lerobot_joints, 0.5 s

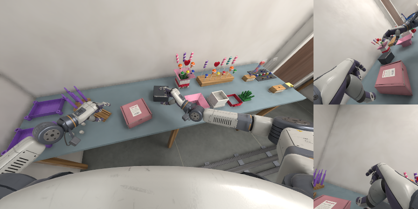R joints 51 48 -90 104 82 30 2, 531 -27 192, 35 82 -45, 61 17 78, 47, tips 15 4 124, 15 89 125, 7 44 74, -10 40 66, -22 39 59. L joints -42 58 20 132 75 -19 -21, 418 278 193, 46 -29 -84, -71 45 -54, 47, tips 15 -4 125, 15 -89 125, 7 -44 75, -10 -40 66, -22 -39 59. Torso joints 767. Base. Head 0 54. Camera 123 0 669, 59 0 -81, 0 -100 0
{"right_j1.pos": 51.2, "right_j2.pos": 48.4, "right_j3.pos": -90.2, "right_j4.pos": 104.0, "right_j5.pos": 81.9, "right_j6.pos": 29.6, "right_j7.pos": 2.4, "right_grip.pos": 49, "right_thumb_x.pos": 14.9, "right_thumb_y.pos": 4.2, "right_thumb_z.pos": 124.2, "right_index_x.pos": 14.8, "right_index_y.pos": 89.3, "right_index_z.pos": 125.0, "right_middle_x.pos": 6.6, "right_middle_y.pos": 43.9, "right_middle_z.pos": 73.8, "right_ring_x.pos": -10.3, "right_ring_y.pos": 40.1, "right_ring_z.pos": 65.6, "right_little_x.pos": -21.6, "right_little_y.pos": 39.0, "right_little_z.pos": 59.1, "left_j1.pos": -41.5, "left_j2.pos": 57.7, "left_j3.pos": 20.0, "left_j4.pos": 132.0, "left_j5.pos": 74.6, "left_j6.pos": -19.5, "left_j7.pos": -20.8, "left_grip.pos": 49, "left_thumb_x.pos": 15.4, "left_thumb_y.pos": -4.2, "left_thumb_z.pos": 124.7, "left_index_x.pos": 15.3, "left_index_y.pos": -89.3, "left_index_z.pos": 125.1, "left_middle_x.pos": 6.5, "left_middle_y.pos": -43.6, "left_middle_z.pos": 74.5, "left_ring_x.pos": -9.6, "left_ring_y.pos": -39.8, "left_ring_z.pos": 66.2, "left_little_x.pos": -21.6, "left_little_y.pos": -38.9, "left_little_z.pos": 59.4, "t1.pos": 766.9, "forward.pos": 0.0, "left.pos": 0.0, "turn_left.pos": 0.0, "pan.pos": 0.1, "tilt.pos": 54.1}

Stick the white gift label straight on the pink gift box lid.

{"done": true}
